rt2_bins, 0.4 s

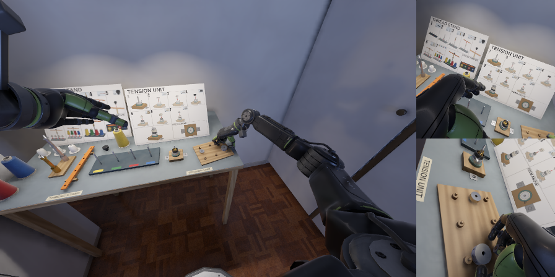R 593 -275 17, -1 0 -100, 59 81 -1, 27, tips 16 18 107, 16 76 108, 7 43 74, -10 40 66, -21 39 59. L 464 103 349, 35 -66 -67, -87 -50 4, 96, tips 15 12 123, 21 -106 124, 4 -106 125, -13 -107 122, -28 -104 102. Camera 104 -27 522, 73 -24 -63, -31 -95 0

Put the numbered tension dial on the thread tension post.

0 128 128 119 128 128 130 185 128 128 128 128 128 128 128 128 128 128 128 128 128 128 128 128 128 128 128 128 128 0 128 128 128 128 128 128 128 128 128 128 128 128 128 128 128
